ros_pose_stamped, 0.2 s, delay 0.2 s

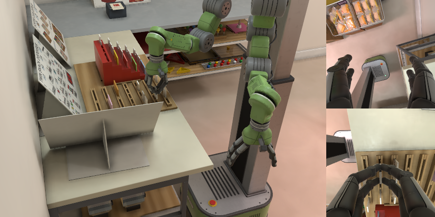R 421 -27 957, 1 0 -100, 100 0 1, 0, tips 19 -6 146, 18 6 145, -18 8 146, -18 -8 146. L 244 507 971, 0 0 -100, 95 -32 0, 126, tips 18 74 147, 18 -74 147, -18 -74 147, -18 74 147. Base. Camera 840 1282 1872, -26 -76 -60, -95 32 2
right_pose: {position: {x: 0.4213, y: -0.0267, z: 0.9568}, orientation: {x: 0.706, y: 0.708, z: 0.003, w: 0.001}}
right_gripper: {position: 0.0000}
right_thumb: {thumb_x: 0.0188, thumb_y: -0.0055, thumb_z: 0.1459}
right_index: {index_x: 0.0184, index_y: 0.0059, index_z: 0.1455}
right_middle: {middle_x: -0.0184, middle_y: 0.0082, middle_z: 0.1463}
right_ring: {ring_x: -0.0184, ring_y: -0.0079, ring_z: 0.1463}
left_pose: {position: {x: 0.2441, y: 0.5073, z: 0.9706}, orientation: {x: 0.813, y: 0.583, z: 0.001, w: 0.000}}
left_gripper: {position: 0.1261}
left_thumb: {thumb_x: 0.0184, thumb_y: 0.0740, thumb_z: 0.1466}
left_index: {index_x: 0.0184, index_y: -0.0741, index_z: 0.1465}
left_middle: {middle_x: -0.0184, middle_y: -0.0741, middle_z: 0.1465}
left_ring: {ring_x: -0.0184, ring_y: 0.0741, ring_z: 0.1465}
base: {forward: 0.0000, left: 0.0000, turn_left: 0.000}

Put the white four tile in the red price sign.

right_pose: {position: {x: 0.4510, y: -0.0955, z: 0.9983}, orientation: {x: 0.706, y: 0.708, z: 0.001, w: 0.000}}
right_thumb: {thumb_x: 0.0188, thumb_y: 0.0030, thumb_z: 0.1414}
right_index: {index_x: 0.0184, index_y: -0.0076, index_z: 0.1390}
right_middle: {middle_x: -0.0184, middle_y: -0.0073, middle_z: 0.1389}
right_ring: {ring_x: -0.0184, ring_y: 0.0075, ring_z: 0.1388}
left_pose: {position: {x: 0.2441, y: 0.5072, z: 0.9707}, orientation: {x: 0.813, y: 0.583, z: 0.002, w: 0.000}}
base: {forward: 0.0001, left: 0.0001, turn_left: 0.000}
